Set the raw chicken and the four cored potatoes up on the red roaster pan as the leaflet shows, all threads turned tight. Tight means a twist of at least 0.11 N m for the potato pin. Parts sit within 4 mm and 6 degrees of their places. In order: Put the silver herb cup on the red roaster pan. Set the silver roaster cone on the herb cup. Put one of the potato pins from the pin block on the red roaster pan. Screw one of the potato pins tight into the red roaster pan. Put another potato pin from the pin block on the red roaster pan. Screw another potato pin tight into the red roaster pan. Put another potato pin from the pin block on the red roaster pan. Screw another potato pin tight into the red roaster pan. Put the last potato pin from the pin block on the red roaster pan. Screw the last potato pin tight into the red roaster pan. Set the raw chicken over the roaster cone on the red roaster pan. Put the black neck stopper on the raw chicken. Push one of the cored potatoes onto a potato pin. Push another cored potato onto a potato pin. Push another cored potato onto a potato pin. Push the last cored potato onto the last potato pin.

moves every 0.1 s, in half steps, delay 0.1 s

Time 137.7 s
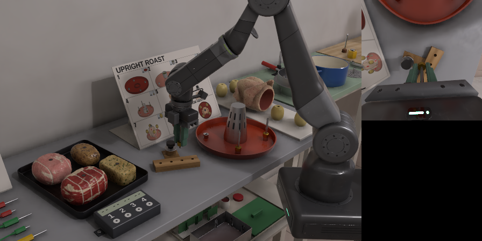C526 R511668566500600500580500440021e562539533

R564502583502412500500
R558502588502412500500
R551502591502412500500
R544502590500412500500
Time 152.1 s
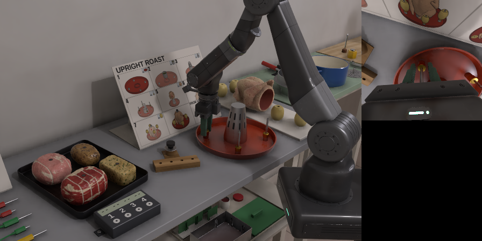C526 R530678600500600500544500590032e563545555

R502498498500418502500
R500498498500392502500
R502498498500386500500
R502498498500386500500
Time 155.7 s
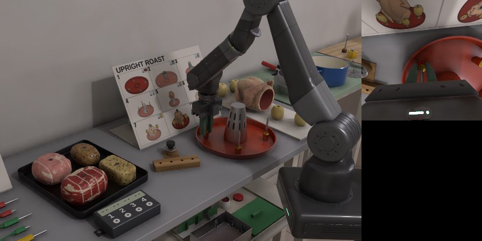C526 R530678600500600499573500568021e563545555

hold
R502498498502502500500
R502498498502538500500
R502498498500584500500
R502498498500608500500
R500498498500612500500
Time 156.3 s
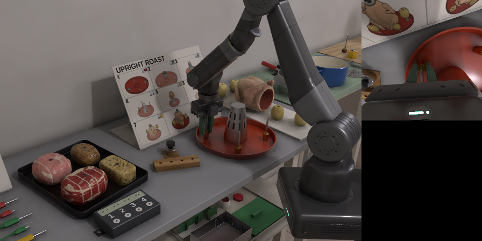C526 R530678600500600500594500534021e563545555

R500498498500614500500
R500498498502614500500
R500498498502614500500
R500498498500614500500
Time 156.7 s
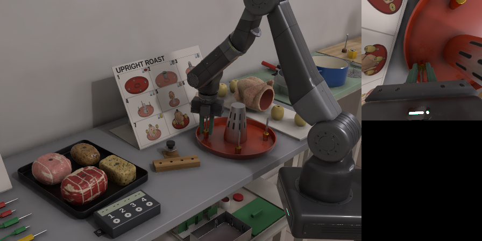C526 R530678600500600500588500453021e563545555

R500498498500614502500
R500498498500614502500
R498498498500614500500
R498498498500614500500
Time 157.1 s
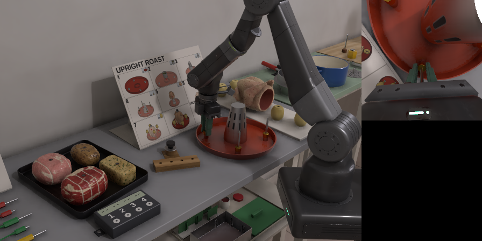C526 R530678600500600500523500403021e563545555

R498498498500614502500
R498498500500614502500
R498498500500614500500
R498498500502614500500
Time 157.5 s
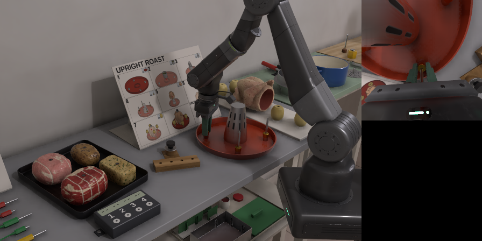C526 R530678600500600499443500418021e563545555

R498498500502614502500
R498498500502616502500
R500498500502616500500
R500498500500614500500
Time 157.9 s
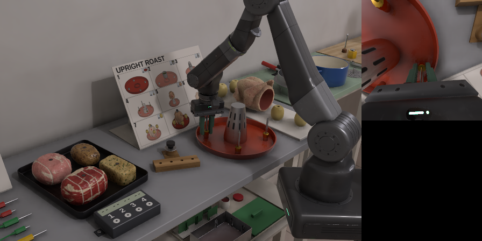C526 R530678600500600500401500490021e563545555

R500498500500614500500
R500498500502614500500
R500498500502614500500
R500498500502614500500
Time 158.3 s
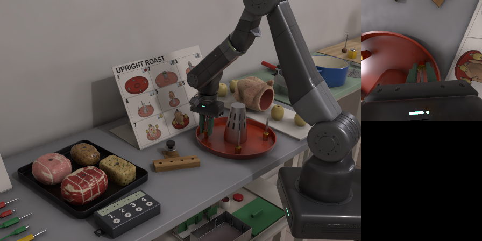C526 R530678600500600500426501567021e563545555

R500498500502614500500
R502498500502614500500
R502498500500614502500
R502498500500612502500
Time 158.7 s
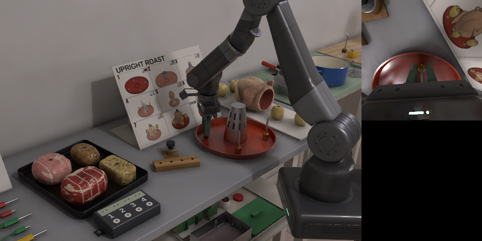C526 R530678600500600500502500600021e563545555

R502498500502576500500
R502498500502530500500
R502498498500506500500
hold
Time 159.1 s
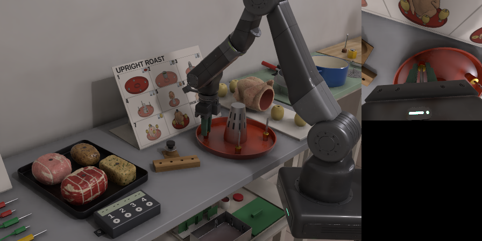C526 R530678600500600500545500589021e563545555

hold
R502498498500500500511
hold
hold
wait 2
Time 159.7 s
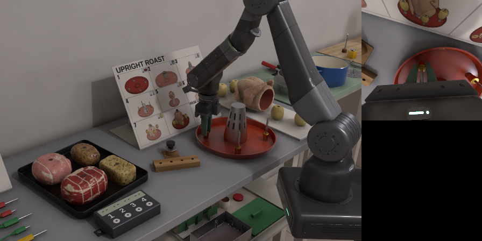C526 R530678600500600500545500589032e563545555

hold
R502498498500496500500
R502498498500464500500
R502498500500422500500
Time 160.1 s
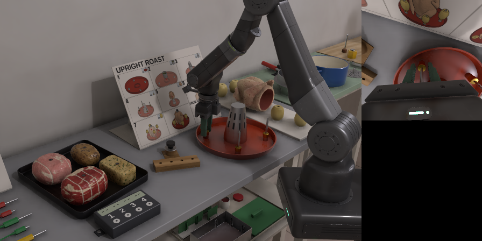C526 R530678600500600500535500594032e563545555

R500498498500398500500
R502498498500392500500
R502498498500392502500
R502498498500392502500
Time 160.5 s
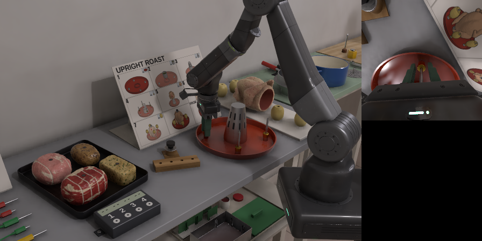C526 R530678600500600500460500591032e563545555

R502498498500392500500
R502498498500390500500
R502500498500390500500
R502500498500394500500
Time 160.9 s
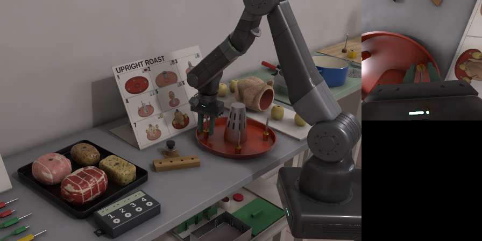C526 R530678600500600500406500534032e563545555

R502498498500428500500
hold
hold
R502498498500500500500
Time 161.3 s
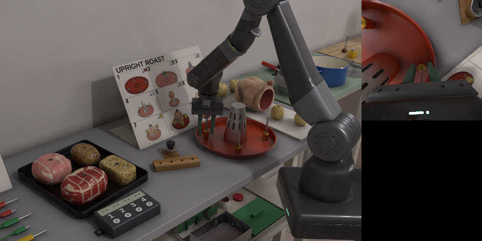C526 R530678600500600500400500502032e563545555

hold
R500500498500500500478
hold
R502498498
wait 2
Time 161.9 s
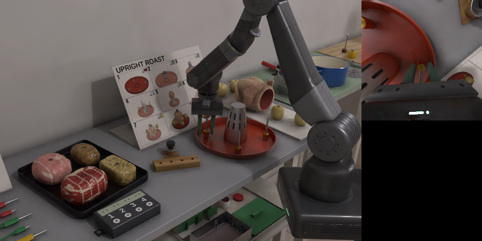C526 R530678600500600500400500502021e563545555

hold
R500498498502502502500
R500498498502536502500
R500498498500578500500
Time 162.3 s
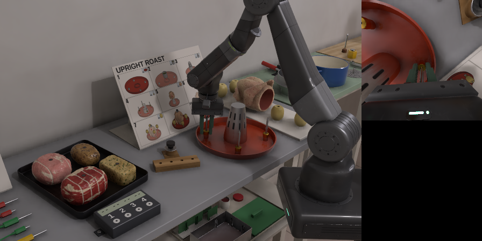C526 R530678600500600500401500513021e563545555

R500498498500602500500
R500498498500608500500
R500498498500608500500
R500498498500608500500
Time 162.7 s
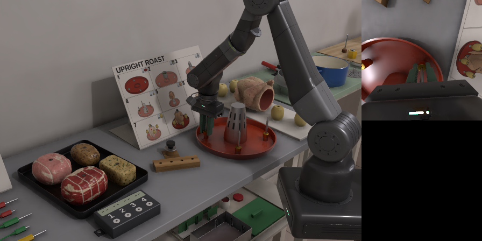C526 R530678600500600500437500578021e563545555

R500498500500610500500
R500498500500610500500
R500498500502610500500
R500498500502608500500
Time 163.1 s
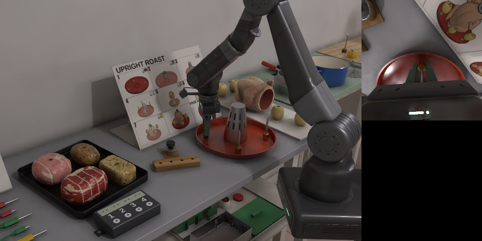C526 R530678600501600500512500599022e563545555

R500498500500576502500
R502500500500532502500
R502500498502508500500
hold
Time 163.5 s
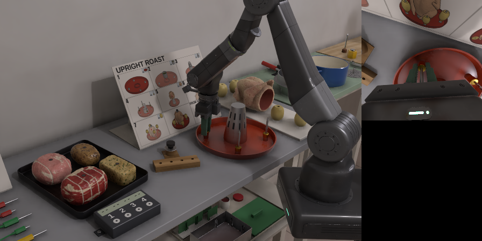C526 R530678600500600500544500590021e563545555

hold
R502500498500500500516
hold
hold
hold
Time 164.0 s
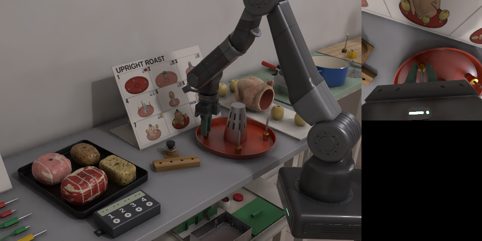C526 R530678600500600500544500590037e563545555

R502496498
R502476498
R502452498
R502424500502500502500
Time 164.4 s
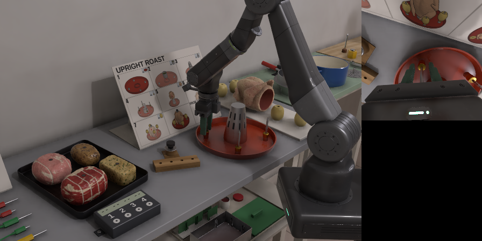C526 R530673600500600500544500590037e566543553

R500402500505498506500
R505392507507496509500
R512394517507498509500
R524410537507504507500
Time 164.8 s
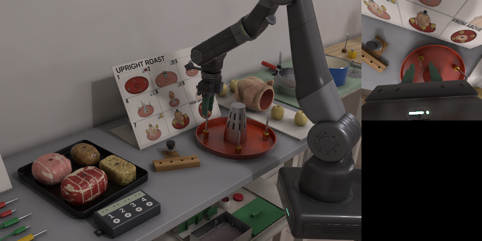C526 R531652602494600504542499591037e579534544

R539428558505510506500
R551456575502514502500
R560480584498516496500
R564496587495518494500
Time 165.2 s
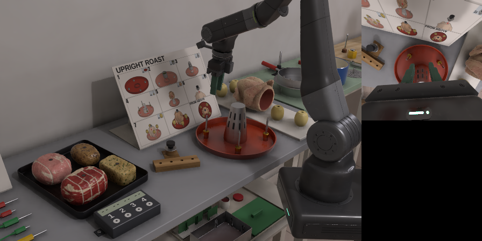C526 R541641617493600506551498586037e586533547

R564500587495518494500
R564502585495518494500
R564504585497516494500
R564504585497514494500
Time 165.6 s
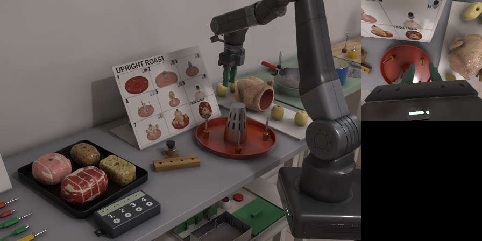C526 R555642636498600503561499579037e586537560

R562502586498514496500
R562502588498514498500
R562502588498512498500
R560502584498510498500
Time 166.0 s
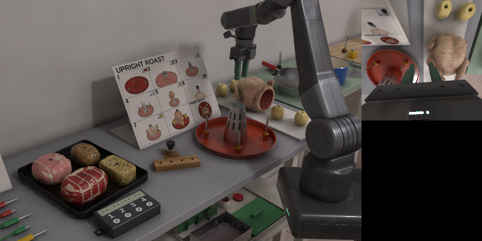C526 R568642655499600500569500573037e588544573

R557502578500510498500
R548502565502508500500
R536502548502506500500
R519500526
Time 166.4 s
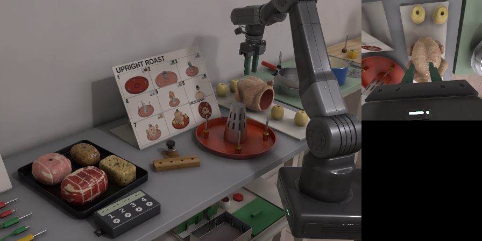C526 R578643670500600500573500568037e591551584

R507498509
hold
hold
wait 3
R498500496
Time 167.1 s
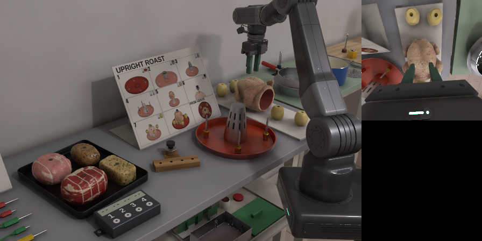C526 R579643671500600500573500568037e591552585

hold
hold
hold
R500498498500500500540
R500498498500500500540
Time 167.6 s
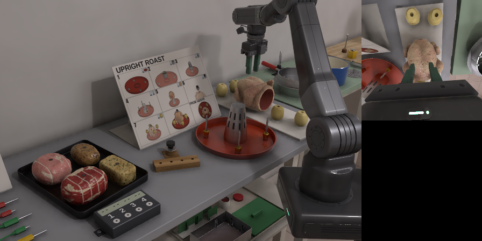C526 R579643671500600500573500568037e591552585

R500498498500500500540
R502498498500500500540
R502498498500500500540
hold
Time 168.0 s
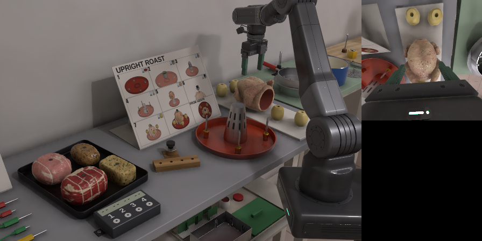C526 R579643671500600500573500568110e591552585

hold
hold
R500506498
R500524498
R500544498
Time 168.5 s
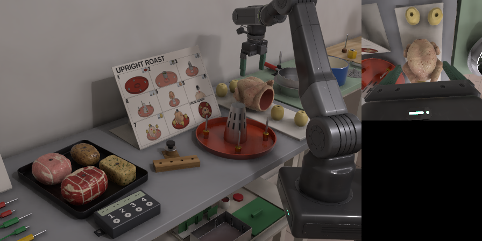C526 R579646671500600500573500568110e591552586

R500558498
R500558498
R500548498
R500532498
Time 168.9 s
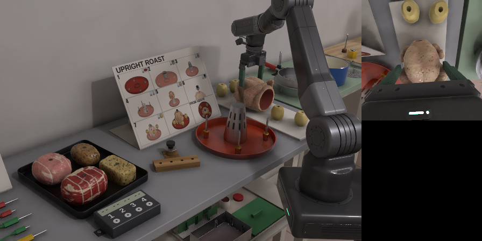C526 R579657671500600500573500568110e590556589

R502516498
hold
hold
hold
R500498498500500500480
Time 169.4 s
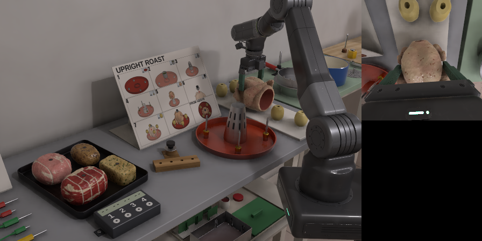C526 R579660671500600500573500568110e589557590

hold
hold
hold
R500498496500494500500
R497498490500480500500
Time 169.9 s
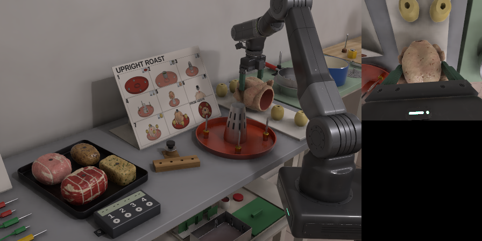C526 R579660671500600500573500568101e589557590

R494498485500466500500
R494498481500456500500
R494498479500452500500
R496498478500452500500
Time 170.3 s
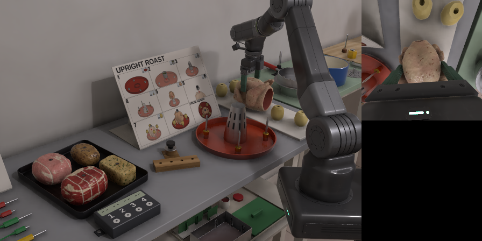C526 R578660668500600500552500585100e589555588

R496498478500452500500
R496498480500452500500
R494498481500452500500
R494498481500452500500
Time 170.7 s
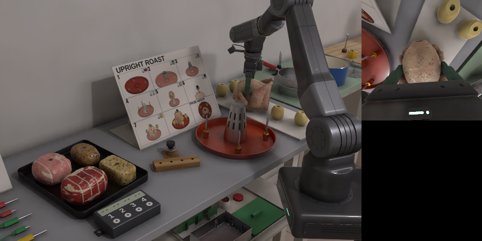C526 R577660664500600500518500598100e589553585

R494498479500452500500
R494498479500452500500
R494498481500452500500
R494498481500454500500
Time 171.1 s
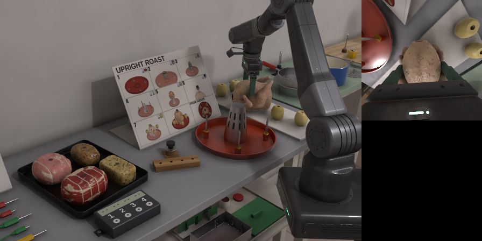C526 R575659661500600500481500598100e588551583

R496498480500458500500
R496498482500464500500
R496498486500474500500
hold
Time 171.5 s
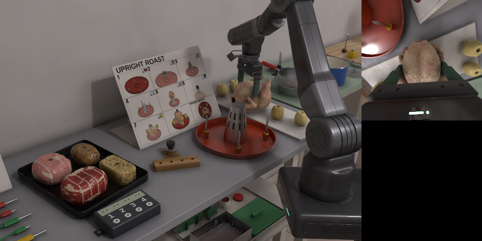C526 R574660657500600500453500588100e588549581

hold
R500498498500500500510
hold
hold
hold
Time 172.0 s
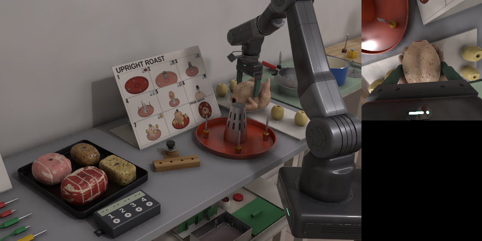C526 R574660657500600500450500587106e588549581

hold
R502480498
R502456498500496498500
R504446496496482486500
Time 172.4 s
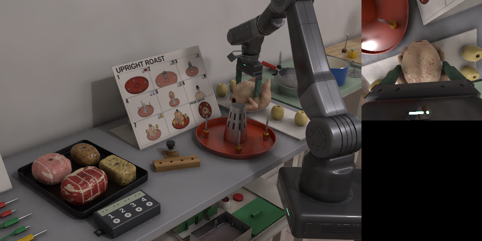C526 R574657657500600500450500587110e588548579

R505450493490464469500
R501460492487452459500
R495468491489448457500
R486476485489450457500
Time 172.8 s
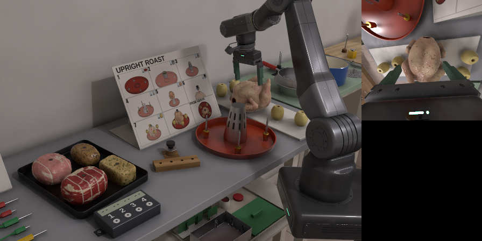C526 R574647656523597497430519569110e582549578

R480484482489450457500
R474490481489450457500
R471494477489450457500
R467498478489450457500
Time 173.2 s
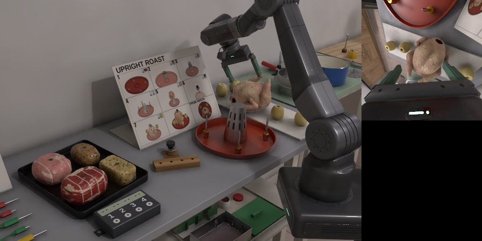C526 R569644653553585504421548537110e571553576

R467498480489450457500
R470504483489450457500
R474508487489450457500
R483514492489450459500
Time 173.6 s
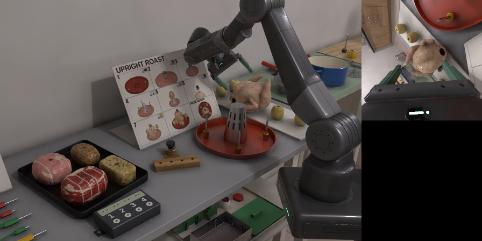C526 R562644649573565521433574504110e561557573

R490520497490454461500
R494520501492462469500
R498518500493472477500
R500510500497484488500
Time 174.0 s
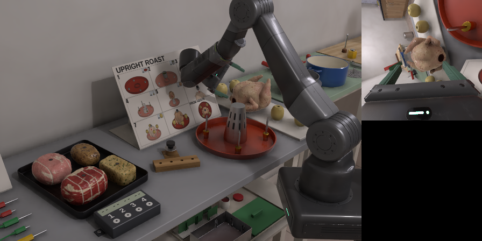C526 R559649649578547541457588480110e556560572

R502504500500494496500
hold
hold
hold
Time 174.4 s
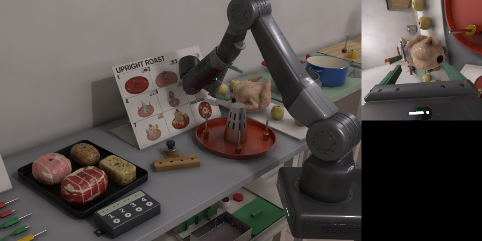C526 R559650649578545544461589478110e556561572

hold
R504498498
R506498497
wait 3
R510504503
R519510510
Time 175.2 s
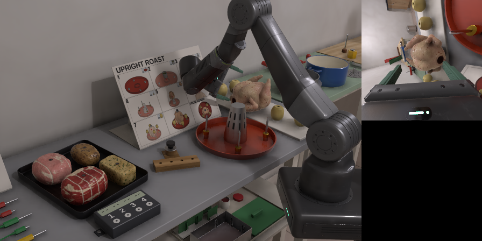C526 R560650649578545544461589478110e556560573

R523512511
R521510510502498500500
R519506508
R517504506
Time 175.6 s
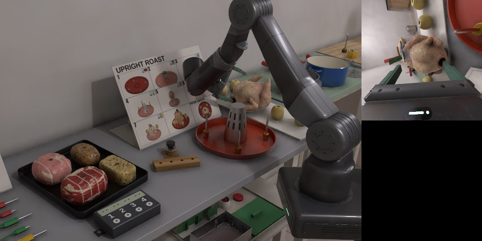C526 R564652652577544545462590478110e558561575

R515502506500500500500
R515500506
R515500506
R515498504
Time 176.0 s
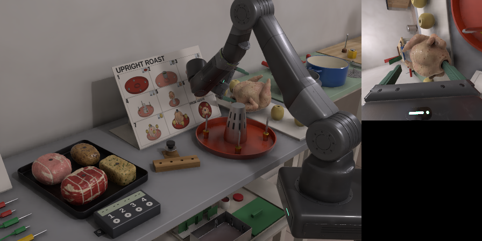C526 R567653654578544545462590478110e559561577

R512484503504500496500
R513466505507500489500
R513456505507500487500
R517458506505500491500
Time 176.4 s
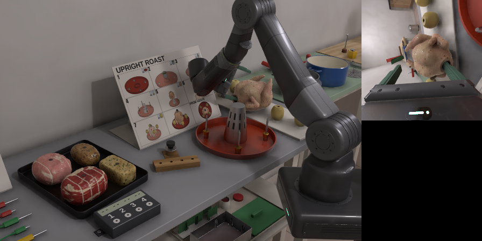C526 R569649655579539546466592480110e560560577

R525462509498500504500
R534466516490500519500
R540470520485500528500
R543474521483500530500
